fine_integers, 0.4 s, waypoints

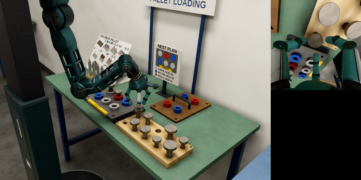R 321 -250 926, 0 0 -100, -99 16 0, 57, tips 0 -37 152, 32 19 153, -32 19 153. Base. Camera -387 -977 1511, 62 65 -45, 73 -68 1
32124,-25032,92557,20365,-23895,-59,5728,0,-3658,15202,3218,1858,15257,-3212,1854,15276,0,0,0

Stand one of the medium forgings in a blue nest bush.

32378,-25217,89976,20366,-23890,-51,5718,0,-3667,15200,3222,1829,15263,-3210,1838,15283,2,0,3
